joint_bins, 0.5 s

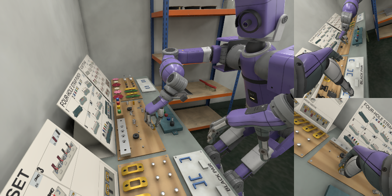R joints 120 23 -99 104 -132 77 -92, 554 5 51, 1 0 -100, 100 2 1, 2, tips 15 38 124, 24 57 126, 6 54 125, -10 41 58. L joints 14 86 35 117 112 -73 -28, 411 315 186, 0 -1 -100, -59 81 -1, 96, tips 15 12 123, 21 -106 124, 4 -106 125, -13 -107 122. Torso joints 351. Base. Camera 696 554 478, -18 -88 -45, -98 21 -3

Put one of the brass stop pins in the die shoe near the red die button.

128 186 122 193 115 133 135 1 128 128 128 128 128 128 128 128 128 128 128 128 128 128 128 128 128 128 128 255 128 128 128 128 128 128 128 128 128 128 128 128 128 128 128 128
